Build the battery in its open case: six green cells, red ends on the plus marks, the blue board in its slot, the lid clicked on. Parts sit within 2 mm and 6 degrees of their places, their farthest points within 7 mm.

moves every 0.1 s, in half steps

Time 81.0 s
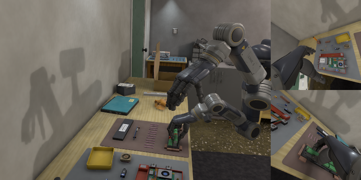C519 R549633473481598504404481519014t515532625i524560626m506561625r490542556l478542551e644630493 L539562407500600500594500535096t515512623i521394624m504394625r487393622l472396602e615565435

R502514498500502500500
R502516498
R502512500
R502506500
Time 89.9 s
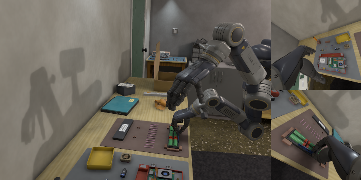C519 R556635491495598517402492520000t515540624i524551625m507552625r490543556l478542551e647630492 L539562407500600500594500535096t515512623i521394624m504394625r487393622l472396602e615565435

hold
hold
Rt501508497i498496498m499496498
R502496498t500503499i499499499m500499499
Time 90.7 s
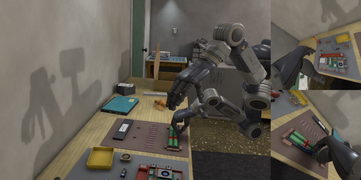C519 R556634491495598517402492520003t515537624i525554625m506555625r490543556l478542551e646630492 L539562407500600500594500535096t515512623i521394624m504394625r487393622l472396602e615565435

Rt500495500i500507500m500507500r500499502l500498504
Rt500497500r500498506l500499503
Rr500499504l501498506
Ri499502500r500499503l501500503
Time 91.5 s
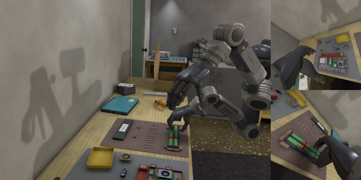C519 R553631492495599516402492520042t515518624i524576625m506576625r490541563l478540558e642631491 L540562407500600500594500535096t515512623i521394624m504394625r487393622l472396602e615565435

R421488520496500499500r500500502l500500501
R403494526493502497500m500507500r500500502
R400496527491502498500
R400496527491500498500r500499501
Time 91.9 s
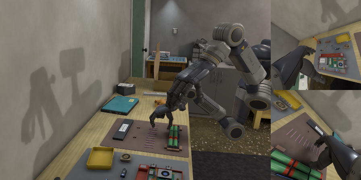C519 R531630497498599511402496521064t515507624i524586625m507586625r490541565l478540559e622629488 L539562407500600500594500535096t515512623i521394624m504394625r487393622l472396602e615565435

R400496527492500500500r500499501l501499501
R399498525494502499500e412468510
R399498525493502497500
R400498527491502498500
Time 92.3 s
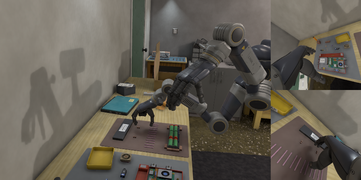C519 R512630502500600506402499522064t515507624i524586625m507586625r490540566l479539560e602621490 L539562407500600500594500535096t515512623i521394624m504394625r487393622l472396602e615565435

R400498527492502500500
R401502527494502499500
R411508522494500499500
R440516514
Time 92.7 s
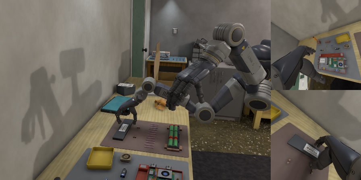C519 R488632508503600499403503523064t515507624i524586625m507586625r490540566l479539560e585609492 L539562407500600500594500535096t515512623i521394624m504394625r487393622l472396602e615565435

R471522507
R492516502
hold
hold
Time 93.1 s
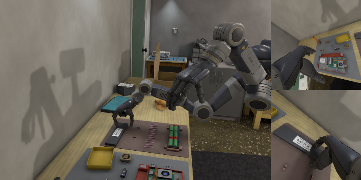C519 R486635509502600500403502523064t515507624i524586625m507586625r490540566l479539560e584607493 L539562407500600500594500535096t515512623i521394624m504394625r487393622l472396602e615565435

hold
hold
hold
R495498487
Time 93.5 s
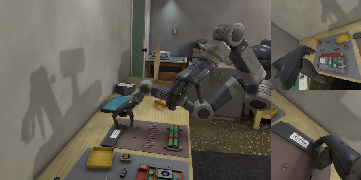C519 R486635508502600500403502523064t515507624i524586625m507586625r490540566l479539560e584607493 L539562407500600500594500535096t515512623i521394624m504394625r487393622l472396602e615565435

R488498474
R477498454500502500500
R469498444
R472498451
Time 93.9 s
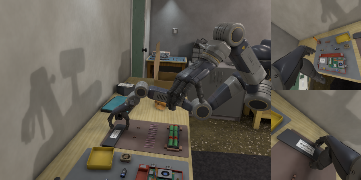C519 R480635498502600500403502524064t515507624i524586625m507586625r490540566l479539560e580603490 L539562406500600500594500535096t515512623i521394624m504394625r487393622l472396602e615565435

R484498467
R494496483
hold
hold
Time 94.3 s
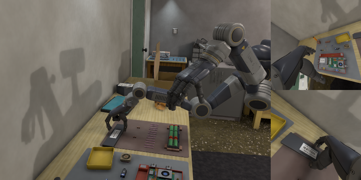C519 R478635495502600500403502524064t515507624i524586625m507586625r490540566l479539560e579601489 L539562407500600500594500535096t515512623i521394624m504394625r487393622l472396602e615565435

hold
R497508495
R492520492
R494522493
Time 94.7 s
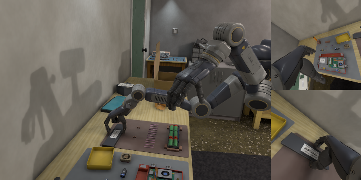C519 R477638494502600499403502524064t515507624i524586625m507586625r490540566l479539560e578600488 L539562407500600500594500535096t515512623i521394624m504394625r487393622l472396602e615565435

R502520498
R504512499
hold
R504498499
hold
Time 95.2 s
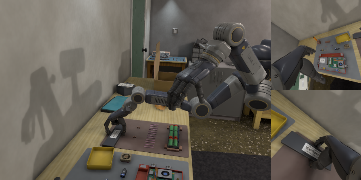C519 R477640494502600500403502524064t515507624i524586625m507586625r490540566l479539560e579601488 L539562407500600500594500535096t515512623i521394624m504394625r487393622l472396602e615565435

Rt500506500i500495500m500496500
R502498500500502500500t500507500m500495500
Ri500495500
Rt500505500i500495500m500495500
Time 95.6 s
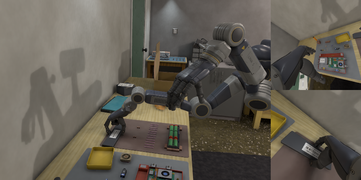C519 R476640495502600500403502525054t515513624i524581625m507583625r490540566l479539560e579601488 L539562407500600500594500535096t515512623i521394624m504394625r487393622l472396602e615565435

Rt500504500i500495500m500495500
Rt500499500i500500501m500495500
Rt500501500i500499500m500499500
Rt501510499i500496499m500497499r500500499l500500499
Rt501520497i499491498m500493498r500500497l500500497
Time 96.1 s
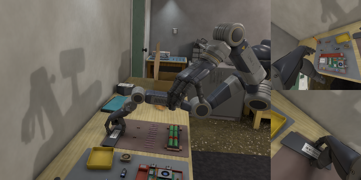C519 R476640494502600499403502525051t515514624i524579625m507580625r490540565l479539559e579601488 L539562407500600500594500535096t515512623i521394624m504394625r487393622l472396602e615565435

Rt502525496i499489499m499490498l501500497
Ri499489499r500500497
Rt502524496i499487499m499488498r500500497l501501497
Rt502523496m500488497
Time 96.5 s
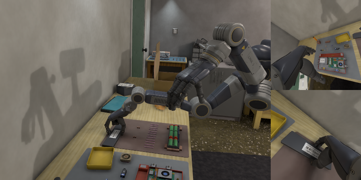C519 R476640494502600499403502525049t515516624i524579625m506580625r490540562l479539556e579601488 L539562407500600500594500535096t515512623i521394624m504394625r487393622l472396602e615565435

Rr500500497
R504498499i499487498r500500497l500500498
R504496499
R504484499r500501497l500500498
R506466499
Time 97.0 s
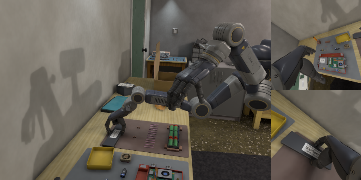C519 R477639495502600499403502525049t515515624i524579625m507579625r491540558l479540553e579601488 L539562407500600500594500535096t515512623i521394624m504394625r487393622l472396602e615565435

R526450496
R552444496r499501499l500501499
R581462494500498500500
R599482492
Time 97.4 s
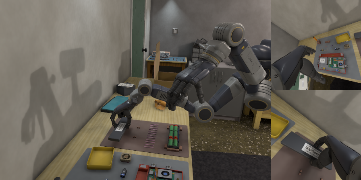C519 R486630494501600499403501524049t515515624i524579625m507579625r490541557l479541552e584607487 L539562407500600500594500535096t515512623i521394624m504394625r487393622l472396602e615565435

R605496492500498498500r500502499l500501499
R605500494500498498500
R605500494
R607500492500498498500
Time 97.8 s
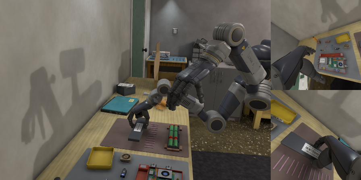C519 R509629493501600499403501523049t515515624i524579625m507579625r490543556l478542551e599620487 L539562407500600500594500535096t515512623i521394624m504394625r487393622l472396602e615565435

R607500492
R607500494502498498500
R605500494
R605500492500498498500
